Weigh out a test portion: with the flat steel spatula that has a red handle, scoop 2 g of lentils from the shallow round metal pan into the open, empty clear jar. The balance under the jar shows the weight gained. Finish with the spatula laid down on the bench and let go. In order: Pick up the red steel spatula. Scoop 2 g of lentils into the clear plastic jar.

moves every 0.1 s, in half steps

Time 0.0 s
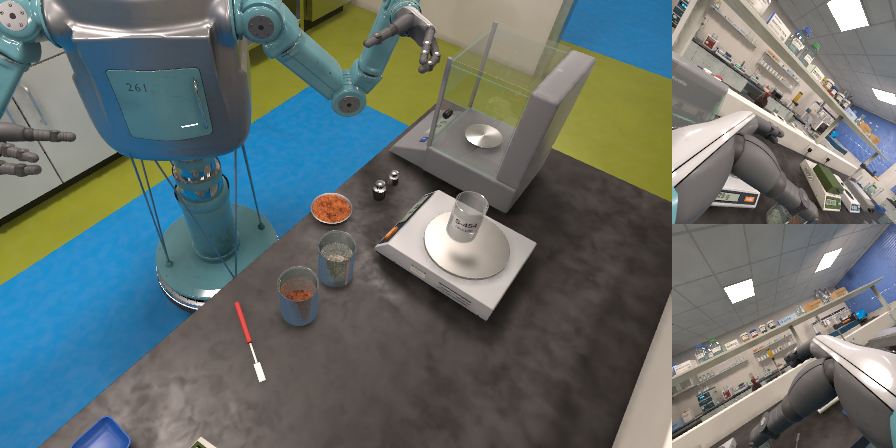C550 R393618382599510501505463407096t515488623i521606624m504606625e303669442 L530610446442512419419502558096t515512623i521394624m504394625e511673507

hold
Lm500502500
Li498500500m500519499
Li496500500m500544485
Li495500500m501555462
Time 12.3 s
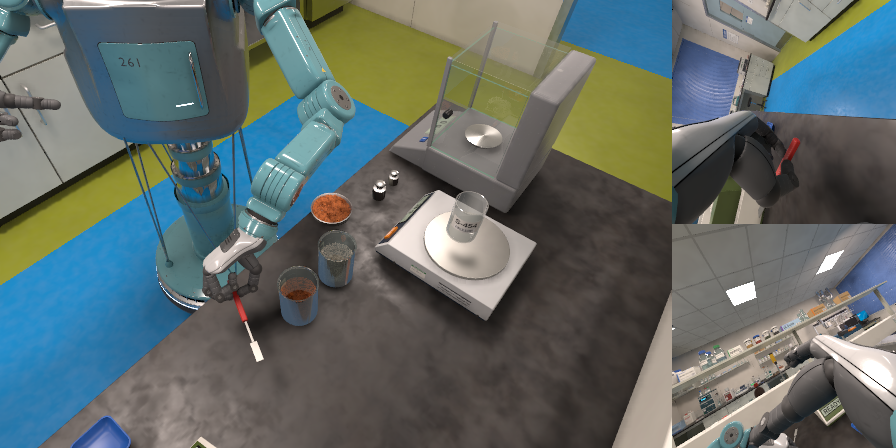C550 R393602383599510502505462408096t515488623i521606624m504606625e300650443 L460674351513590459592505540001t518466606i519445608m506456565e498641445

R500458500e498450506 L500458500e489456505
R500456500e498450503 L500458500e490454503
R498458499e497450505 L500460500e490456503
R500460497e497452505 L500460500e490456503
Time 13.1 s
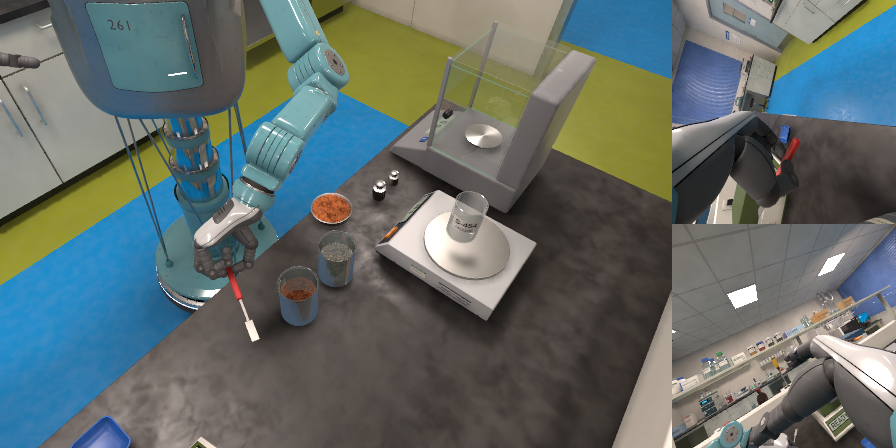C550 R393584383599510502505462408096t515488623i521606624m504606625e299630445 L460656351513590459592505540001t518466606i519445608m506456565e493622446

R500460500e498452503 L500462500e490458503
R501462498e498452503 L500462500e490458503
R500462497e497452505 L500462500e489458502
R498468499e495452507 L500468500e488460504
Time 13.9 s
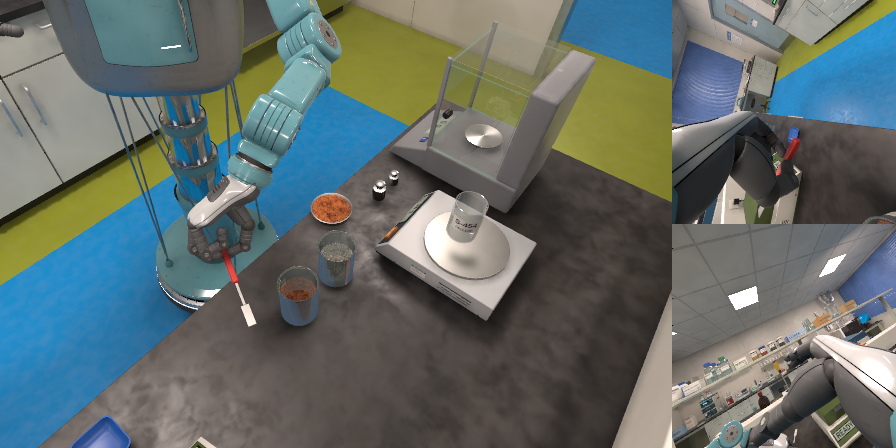C550 R393574383599510502505462407096t515488623i521606624m504606625e298615447 L460646351513590459592505540001t518466606i519445608m506456565e489610447

hold
L500498500500500500500
R500498500 L499498502
L498498506502498501500
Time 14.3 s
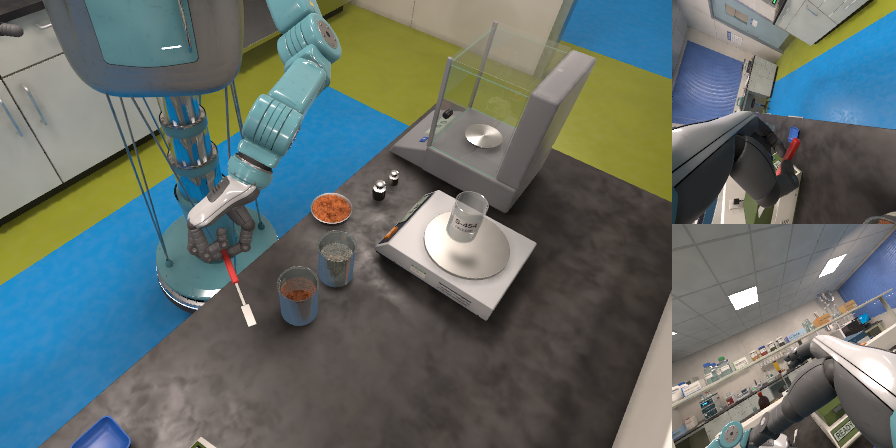C550 R393573383599510502505462408096t515488623i521606624m504606625e298615446 L460645351513590459592505540001t518466606i519445608m506456565e490610447

L500496514503494502500
L497494528505490503500
L497494539507486505500
L497498552509480504500
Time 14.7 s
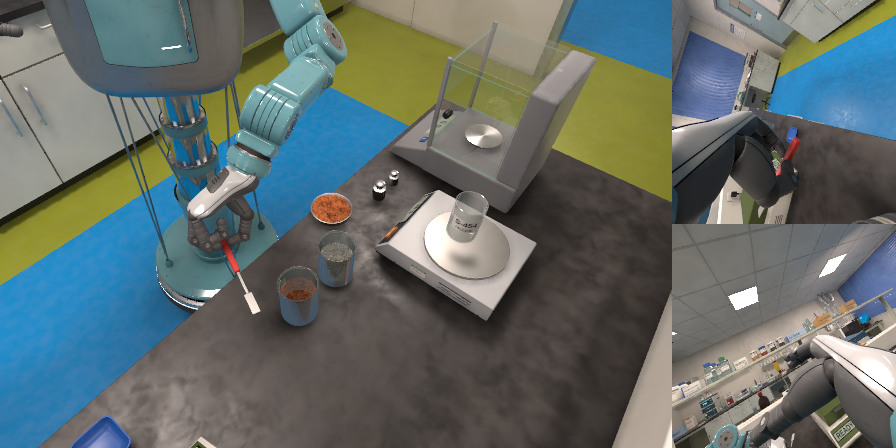C550 R393573382599510502505462408096t515488623i521606624m504606625e298615446 L460645357514592463589505546001t518466606i519445608m506456565e493612451

L495502563511476505500i501505497
L496510568511472508500
L497520569512472511500t500497499i501506497m500500499
L500528569512472511500t500496498m500499498
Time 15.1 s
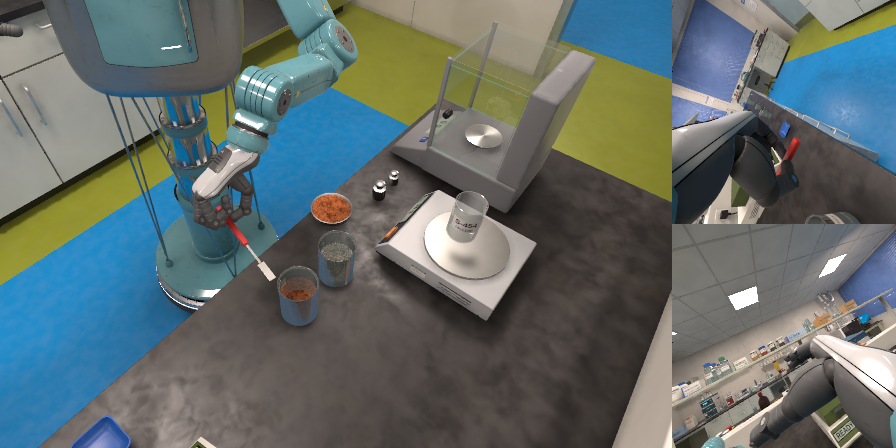C550 R393573383599510502505462408096t515488623i521606624m504606625e298615446 L459647371515595473578506562001t518466606i519445608m506456565e499619461

L500532569512472511500t500495498i501507496
L503534568510470510500
L504536567509470511500m500500499
L507536566509472511500
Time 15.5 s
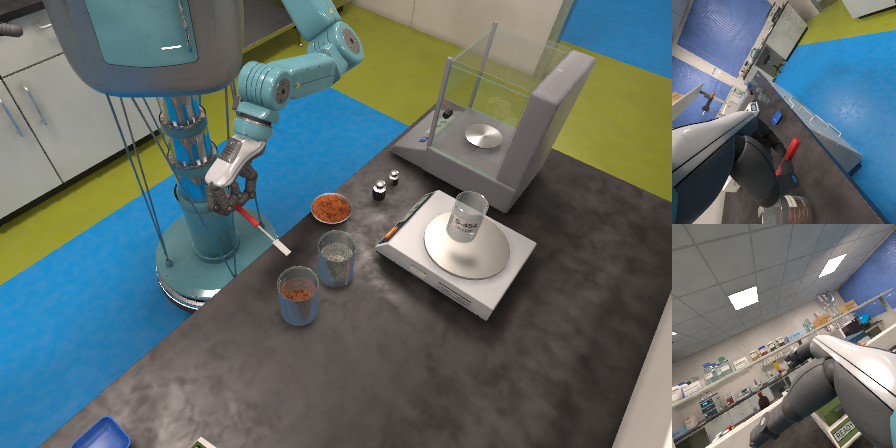C550 R393573382599510502505462408096t515488623i521606624m504606625e298615446 L460654386512598483562506578001t518466607i519445608m506455563e502626473

L508536565511472513500
L511536564508472513500t500496498i501506496
L514536564508472513500t500498499i501504498
L515536565507472515500t500499499m500500501
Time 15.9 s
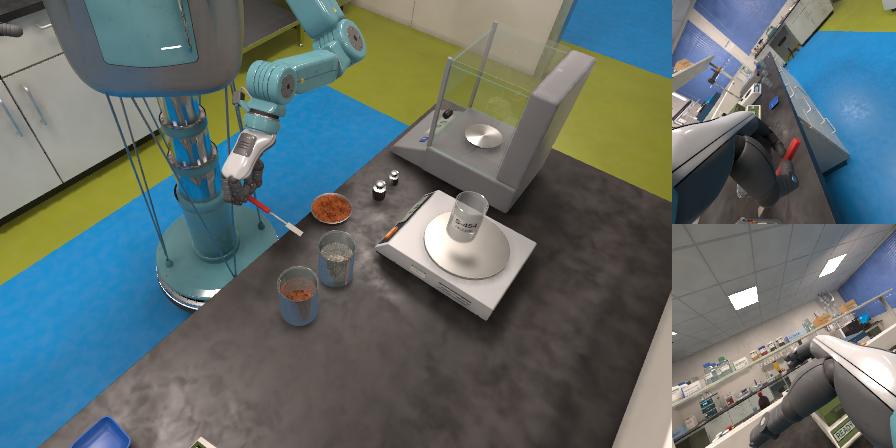C550 R393573382599510502505462408096t515488623i521606624m504606625e298615446 L462662400505599491545506589001t518466607i519445608m507455563e504630487

L516536563505472513500m500501502
L519534560504472512500
L518530557505474511500m500500502
L517526552505476511500
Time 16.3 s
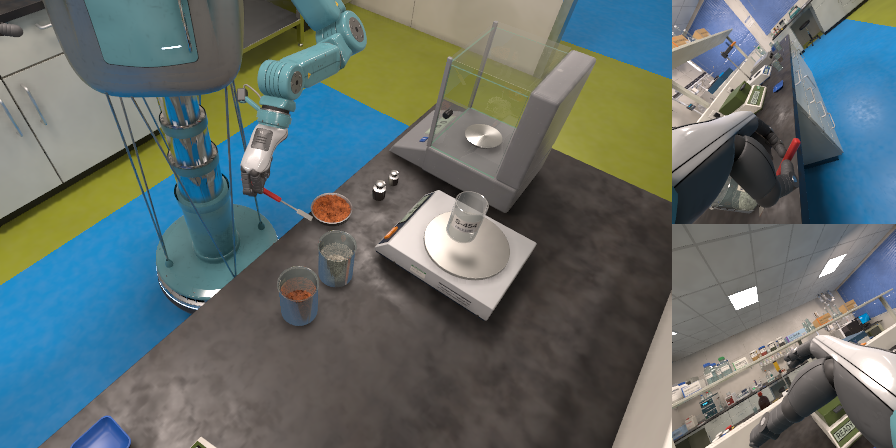C550 R393573382599510502505462408096t515488623i521606624m504606625e298615446 L465669413497600494525507597001t518466606i519445608m507456565e505632503

L517522549503478510500
L515516540501482508500
L513512534501486508500
L511510523501490506500
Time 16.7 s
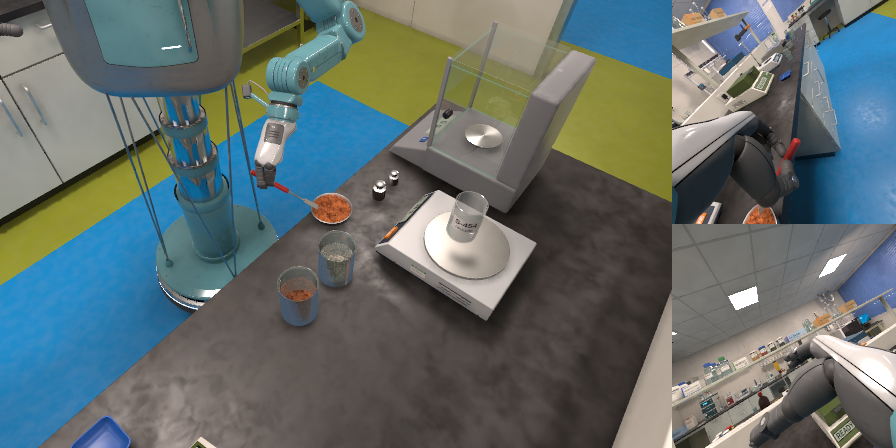C550 R393573383599510502505462408096t515488623i521606624m504606625e298615446 L468672421491599495511506599001t518466606i519445608m507455565e505632514

L507506515500494503500
L503502507
hold
hold
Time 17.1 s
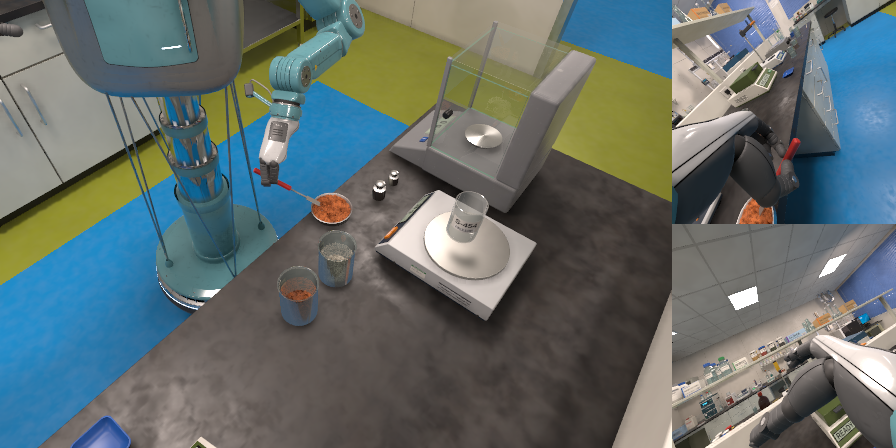C550 R393573382599510502505462408096t515488623i521606624m504606625e298615446 L469673423489599494508506599001t518466606i519445608m507455565e505632517

L501504498
L505508496500500503500
L509514491501500506500
L513518489501500506500
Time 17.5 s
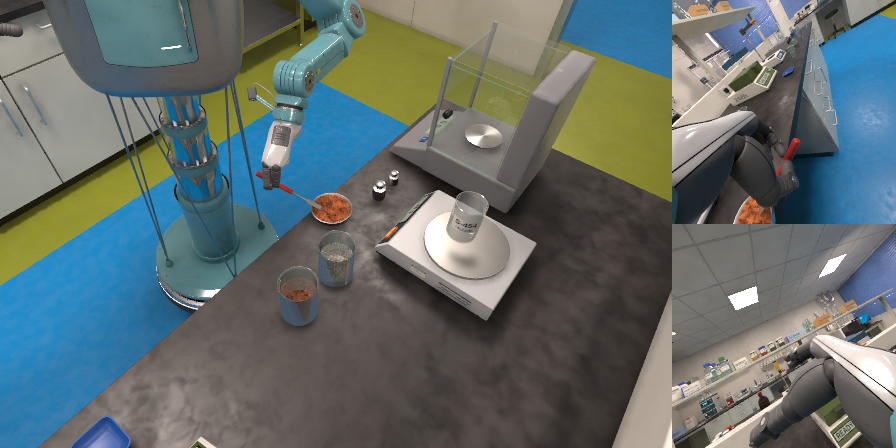C550 R393573382599510502505462408096t515488623i521606624m504606625e298615446 L470675422487599495508506599001t518466606i519445608m507455565e505632516

L511522491
L509524491500500497500
L505528493500500486500
L503530495497500476500
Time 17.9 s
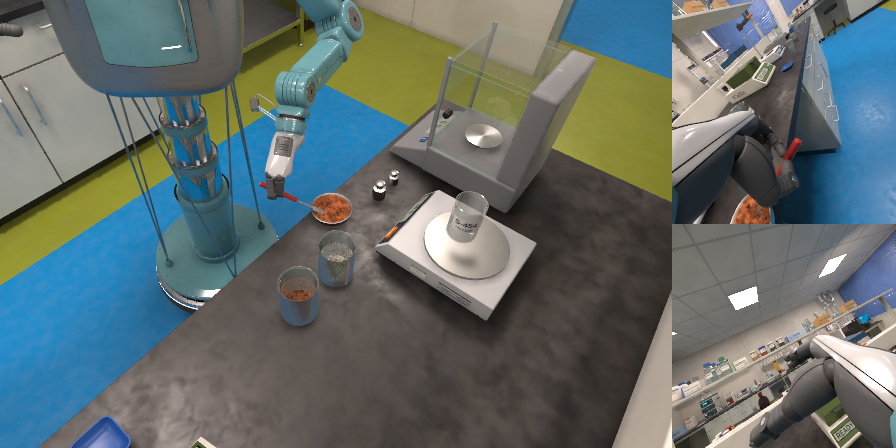C550 R393573382599510502505462408096t515488623i521606624m504606625e298615446 L472681421493600495509506599001t518466606i519445608m507455565e504633515

L506530499498500472500
L509528501498500472500
L513522499497500476500
L514520498498500479500
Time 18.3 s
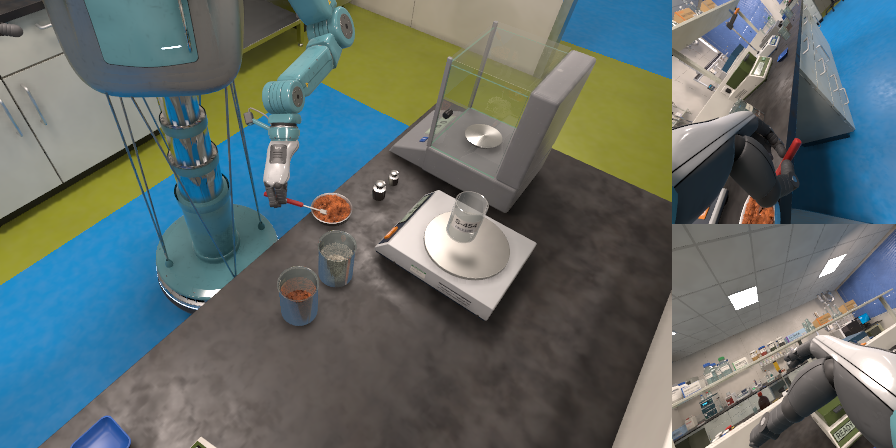C550 R393573382599510502505462408096t515488623i521606624m504606625e298615446 L475686420511599493510506599001t518466606i519445608m507455565e499636515

L510518500498500479500
L504516501499500477500
L499514502499500477500
L494512501497500476500
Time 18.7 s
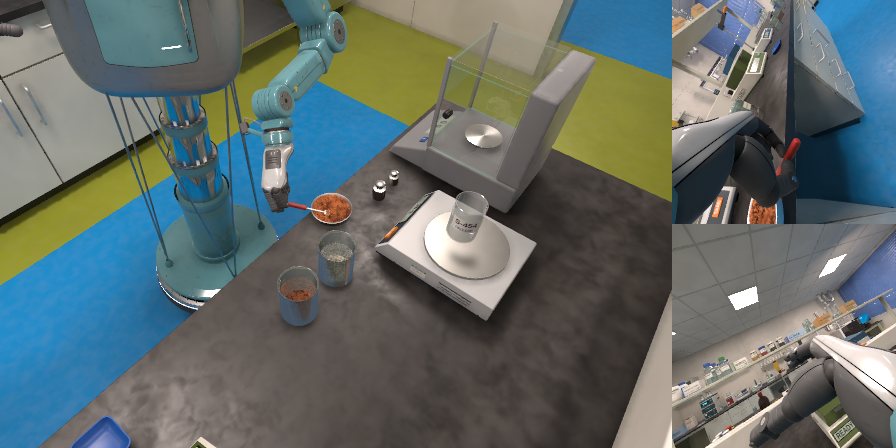C550 R393573382599510502505462408096t515488623i521606624m504606625e298615446 L476689420527596492511505599001t518466606i519445608m507455565e495638515

L493512500497500476500
L493510500497500476500
L496508499498500479500
L494504501498500482500
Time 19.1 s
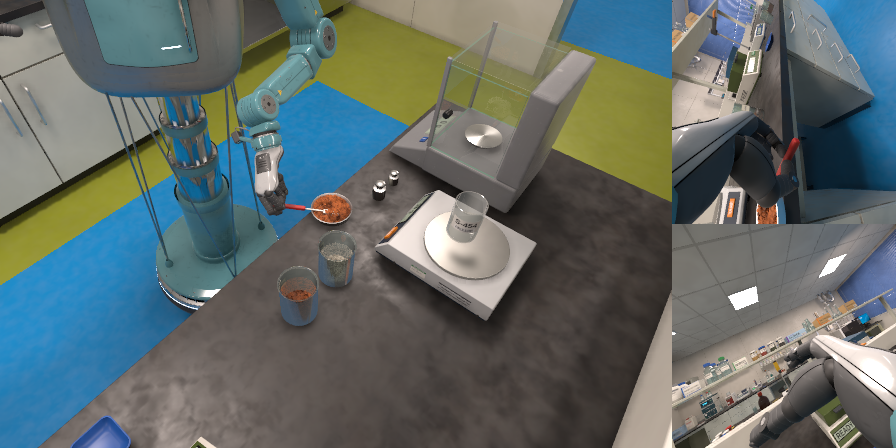C550 R393573382599510502505462408096t515488623i521606624m504606625e298615446 L476691420543590491511505599001t518466606i519445608m506455565e489641515

L494494501499500487500
L492488501
L493488500
L496490499
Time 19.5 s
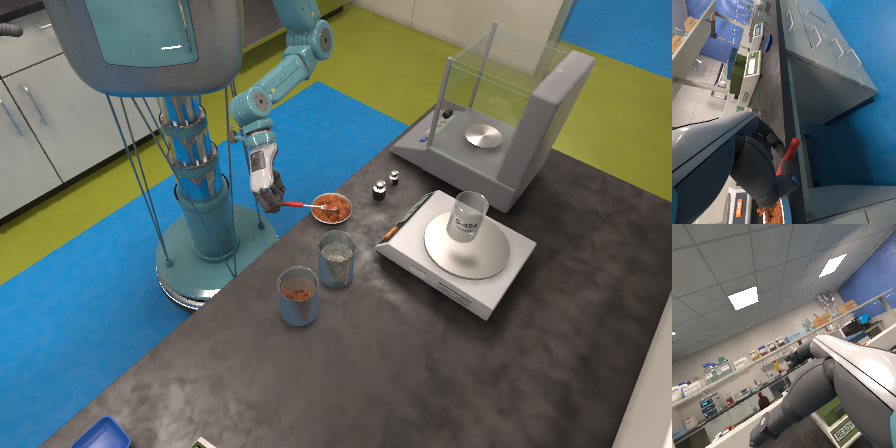C550 R393573382599510502505462408096t515488623i521606624m504606625e298615446 L474689420546588490512505599001t518466606i519445608m506455565e487642514

hold
hold
L500500500
hold
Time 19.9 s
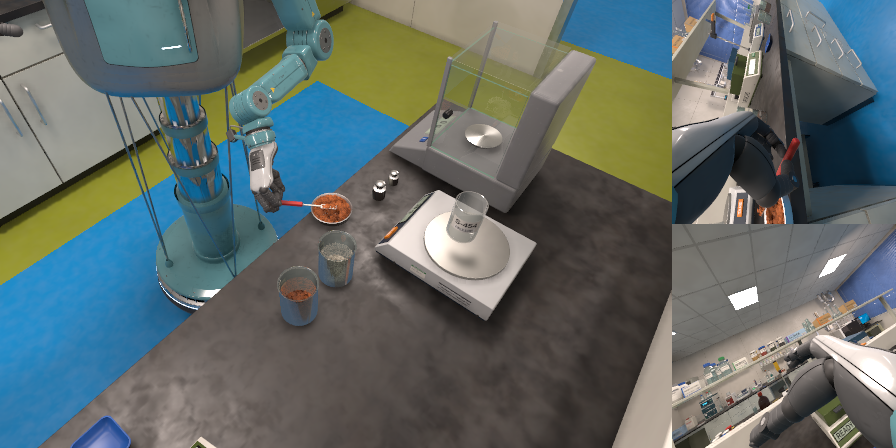C550 R393573382599510502505462408096t515488623i521606624m504606625e298615446 L474689421546588491512505599001t518466606i519445608m506455565e487642514

hold
L503494500
L508488499
L517478497500502500500
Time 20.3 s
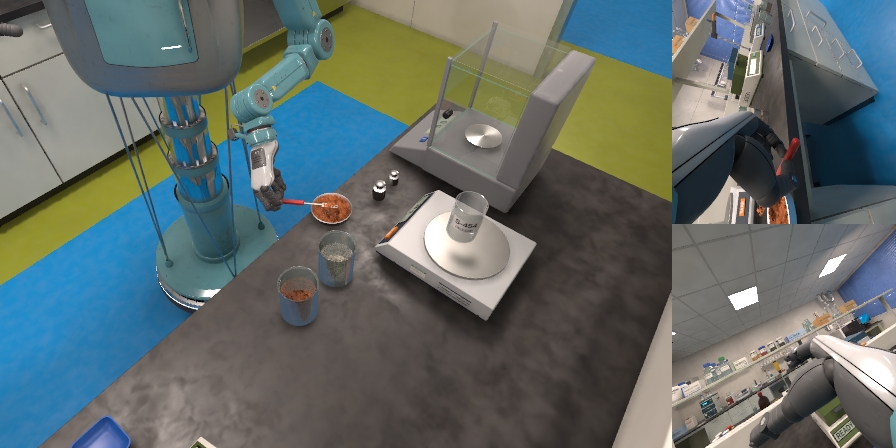C550 R393573382599510502505462408096t515488623i521606624m504606625e298615446 L475687420546588490512505599001t518466606i519445608m506455565e487642514

L523470495500504500500
L532458493500504500500
L539448493500506500500
L545442492502506501500
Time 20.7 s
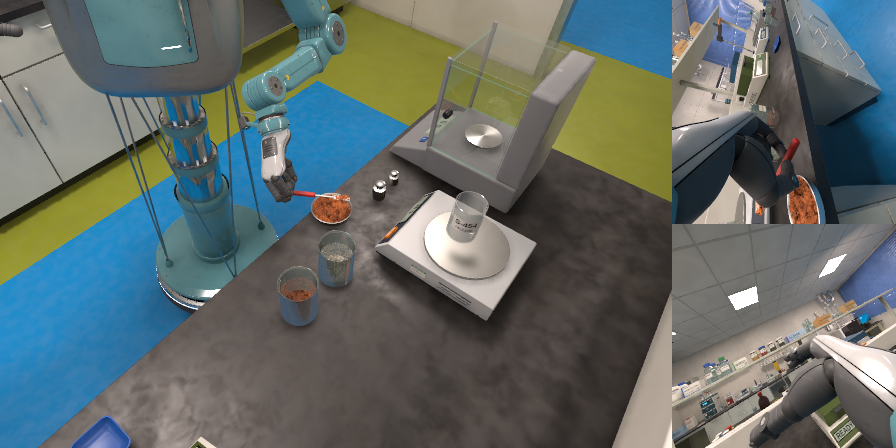C550 R393573382599510502505462408096t515488623i521606624m504606625e298615446 L482677419546588489516505599001t518466606i519445608m506455565e495639514

L547440492502506501500
L549438490499506502500
L549436490499508502500
L549438490500508500500
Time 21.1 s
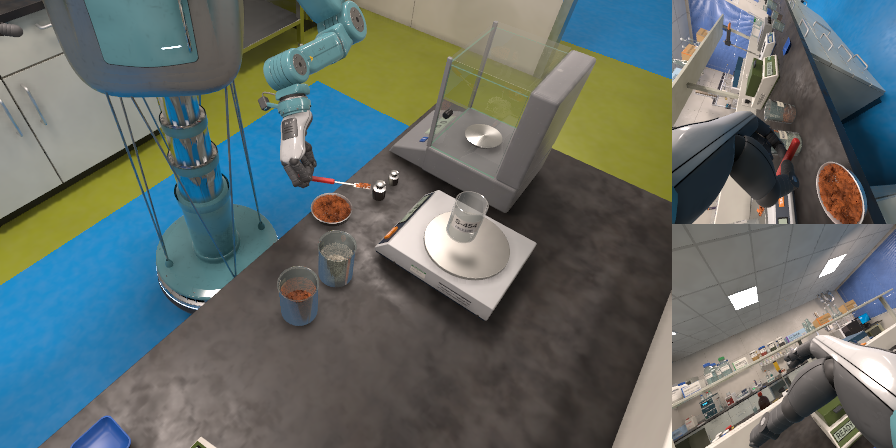C550 R393573382599510502505462408096t515488623i521606624m504606625e298615446 L492664417544589486521505598001t518466606i519445608m506455565e506632512

L551442490500506500500
L555450488502506501500
L558458487502506501500
L564470486500506500500
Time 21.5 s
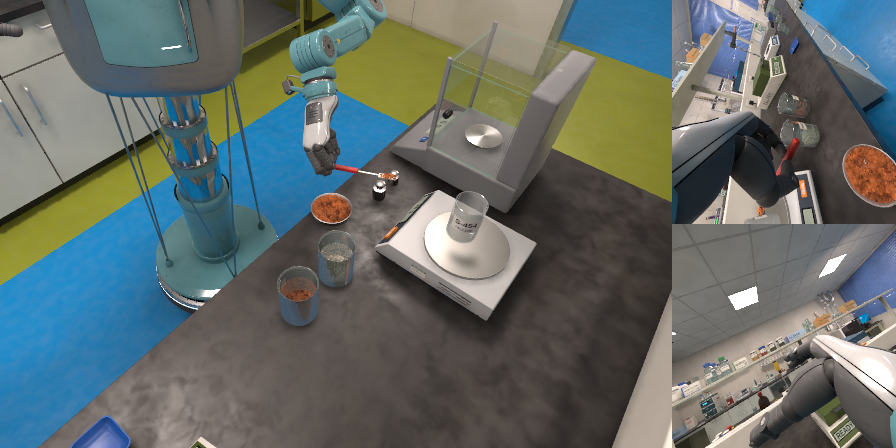C550 R393573382599510502505462408096t515488623i521606624m504606625e298615446 L504654414543589485525504597001t518466606i519445608m507455565e516622511

L569482485500506500500
L573492483500508500500
L576498483500508500500
L577502481500506500500
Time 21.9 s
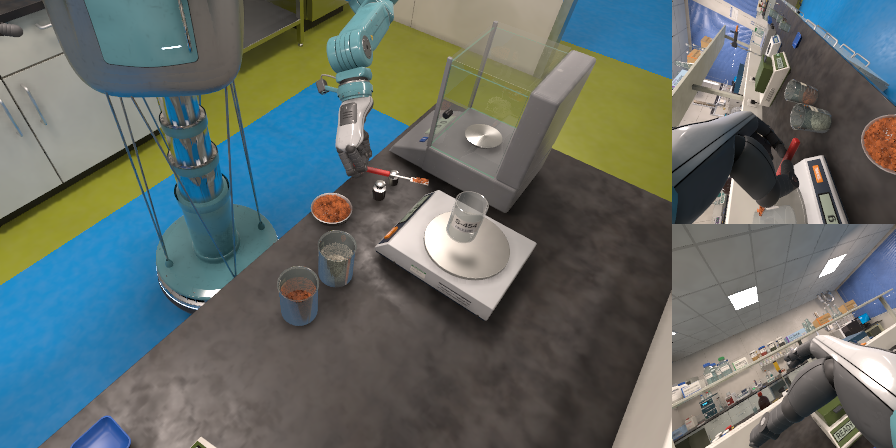C550 R393573382599510502505462408096t515488623i521606624m504606625e298615446 L519653411542589483531504595001t518466606i519445608m507455565e523613512

L576504480500506500500
L573502481498506499500
L568502484498506499500
L558502487500506500500t501498499i501505497
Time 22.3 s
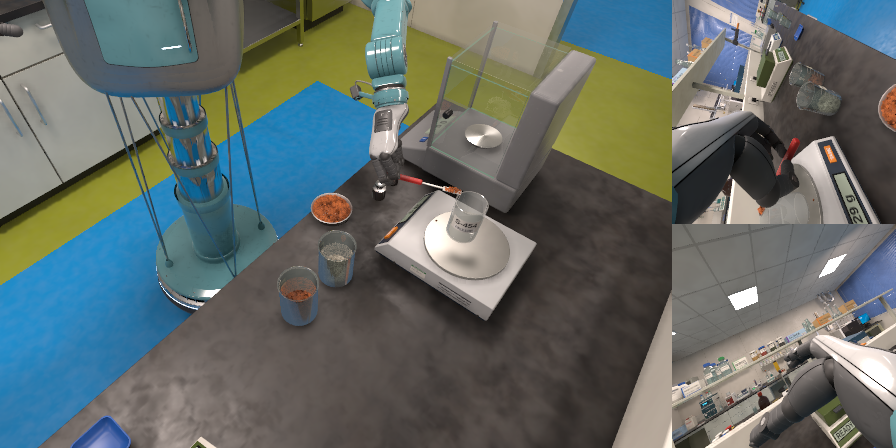C550 R393573382599510502505462408096t515488623i521606624m504606625e298615446 L534653407541589480535505594001t518466606i519445608m507455565e527606510

L546502491500504500500t500499499i500504497
L530500492
L518502496
L510500497i501504498
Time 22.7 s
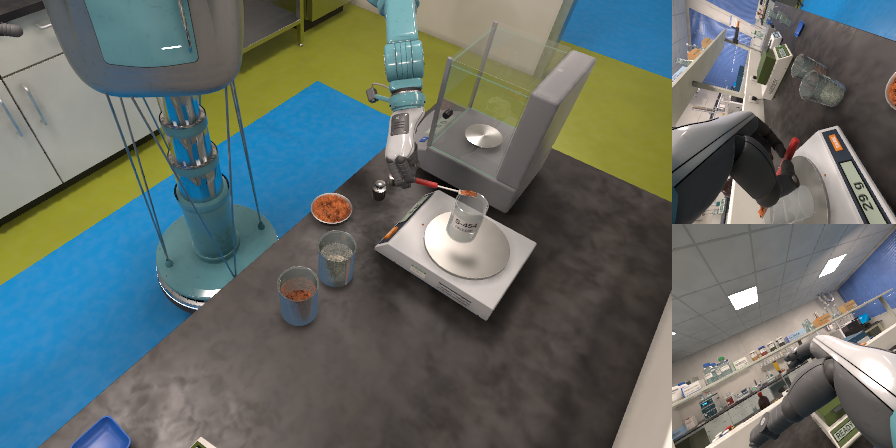C550 R393573382599510502505462408096t515488623i521606624m504606625e298615446 L540654406541589480536505593001t518466606i519445608m507455565e529603508

L506500499500502500500
L500500500
hold
hold
